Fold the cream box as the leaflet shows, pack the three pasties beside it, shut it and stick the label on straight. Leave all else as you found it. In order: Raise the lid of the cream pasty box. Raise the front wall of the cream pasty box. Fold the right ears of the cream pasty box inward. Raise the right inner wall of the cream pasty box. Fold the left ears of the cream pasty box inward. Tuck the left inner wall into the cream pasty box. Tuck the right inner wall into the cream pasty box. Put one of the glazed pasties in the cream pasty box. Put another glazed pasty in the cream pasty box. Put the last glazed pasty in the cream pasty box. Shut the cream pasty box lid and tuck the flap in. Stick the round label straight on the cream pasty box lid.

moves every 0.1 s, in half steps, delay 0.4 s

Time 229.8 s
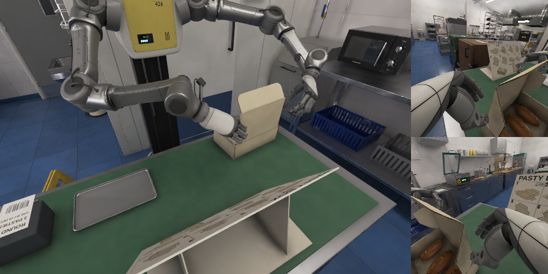C538 R522598382539577551579501439038t514524634i524578636m507577635r488579631e395567395 L581598419437577487480500598037t514476634i525423635m507422635r489422632e579532526

R503508534493498496500 L468506512493502496500
R487512538487496491500 L470512526487504491500t500500499
R475518539483496490500 L471518538485504489500
R475518541481496490500 L471518538482504488500
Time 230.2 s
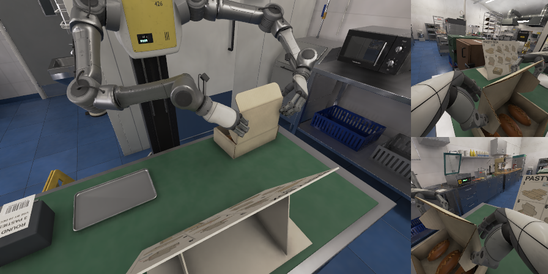C538 R525598390540577550579500438038t514524634i524578636m507577635r488579631e397570398 L573598419437577487480500598037t514476634i525423635m507422635r489422632e580531529

R477522539479494491500t500500501 L472522536482504486500
R479526538475494492500i500498500 L472526534481506482500i499502500
R480530536473496490500t500501500i501497499 L473528532480504480500t500496500i499504500m500501500r500503500
R480532536473498490500 L475530531478502479500t500493499i499505499m500502499r500506500
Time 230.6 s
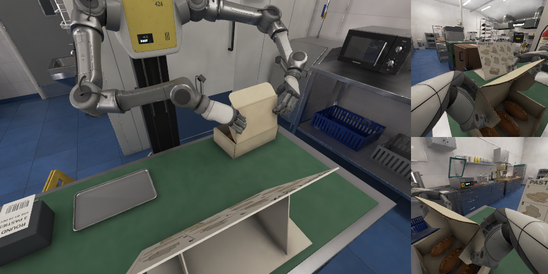C538 R523601396543579543580490440039t514524634i525579636m507577635r488579631e394576402 L568601424442579482483510598038t514476634i525421636m507422635r489422632e579533536

R483536531470502487500t500503499i500497499 L478536526474498480500t500493499
R486538524471504485500 L483538523472496480500t500494499i500504499m500503499
R490528517481502488500m499498500 L489528515482496488500t500495499m500503500
Rt501504500 L496514507493498496500t500495499r500503499
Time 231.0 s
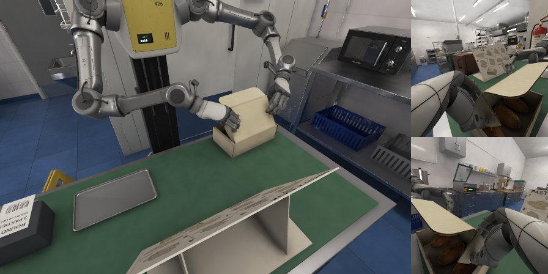C538 R519606403547583530580474446041t514522635i525579635m507578635r488579631e388584408 L564606430452583472488525596038t514476634i525422636m507422635r489423632e577539547

Lt500495500i500502500r500503499
Rm500496499 Lt500497500
Lt500498500i500501500m499502500r500501500
Rt501504499i500501500 Lt500499500i500499500m499501500
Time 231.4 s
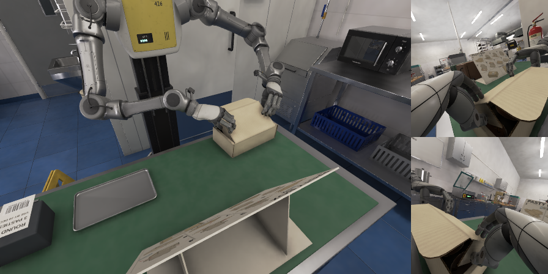C538 R517611406554583515577459450040t514523634i525577635m506580636r488579631e384595421 L562611434463583458490541591033t515473633i525425635m507423635r489425632e569554558

Rt500502499i500504500m500499499r500502500 L496502501498500500500t499500500
Rt500498499i500507500m500502499r500505500 L497502505485500498500i500498500m500501500
Ri500505501m500503500 L498500509470500497500t500501500
Rt500497500 L500500515462500497500
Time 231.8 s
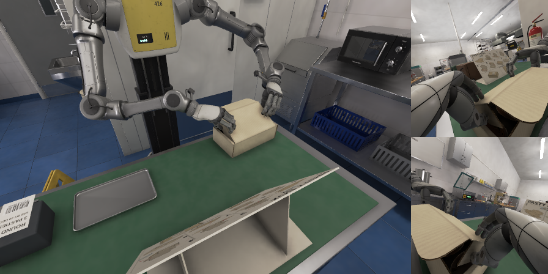C538 R517612406554583515577459451039t514522635i525576635m506579636r488579631e384596421 L562611433463583458490541590033t515473634i525426635m507423635r489426631e569555558

R492494502500502500500m500502500 L500498515462500497500
R474480503500504500500t500498500m500501500 L499500513462500495500i500499500m500499500r500495500
R455464503500506500500 L501500510462500495500i500501500m500501500r500501500
R448454505500508500500 L499500511462500497500m500501500r500501500
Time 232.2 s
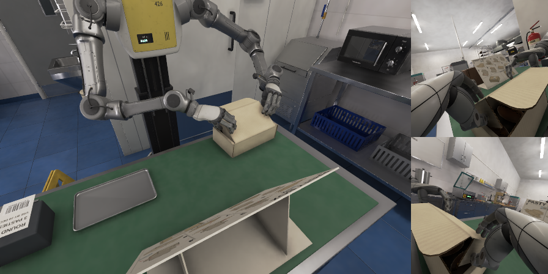C538 R517612406554583515577459451046t514520634i525583635m506582635r488583631e384596421 L562611434464577448491553584034t514475634i525424635m506424635r489427631e564563562

R455448509499510502500e475498498 L499502511467500498500r500501500
R472442528493514506500e506504507 L498506507477500498500r500501500
R491434544486520510500e539512517 L499510504487500499500
R507426560481524513500 L499512502494500500500
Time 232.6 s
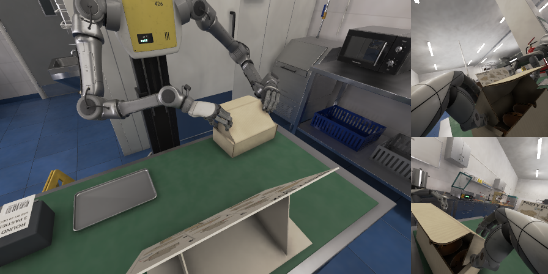C538 R512607406554583513575459448049t513518634i525583636m506584635r488583631e380596422 L563610436466562429493574567036t514475634i525422635m506424635r489426632e549581565

R523428566477528516500e605504523 L498512500
R542448568479528516500e621484506
R563472562481526515500e631476510 L498506499
R585498557485524514500e636476531
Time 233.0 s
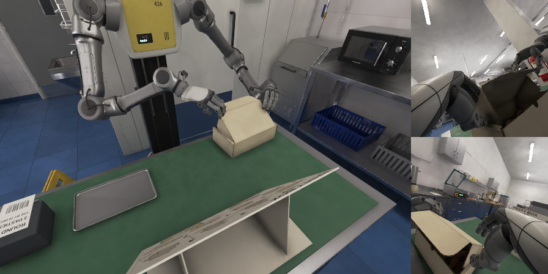C538 R507596412552586502571459442049t513518634i525583636m506584635r488583631e380598424 L563611437466551421494583556036t514475634i525422635m506424635r489427631e541589563

R591512555487524514500e631474543
R579522550488520511500e607462522
R557528537492514508500e575456495
R527534518e536464478
